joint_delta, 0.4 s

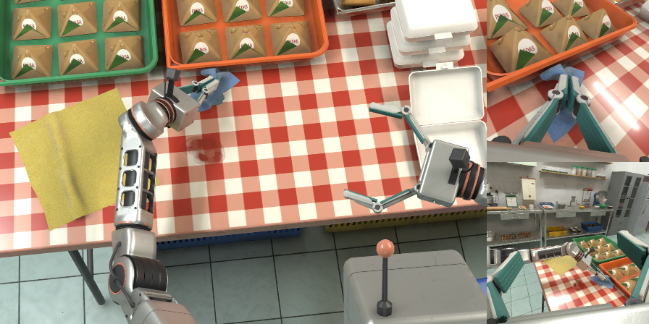R joints 85 35 -37 133 -131 63 -4, 515 4 1207, 43 90 -7, 87 -39 29, 144. L joints 73 24 -35 50 -115 60 -64, 901 238 800, 61 -59 -53, -70 -72 0, 2. Torso joints 173. Camera -47 256 2469, 40 -4 -91, -11 -99 0

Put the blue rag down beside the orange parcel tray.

R499500500500501499499500 L496495502487507492487538
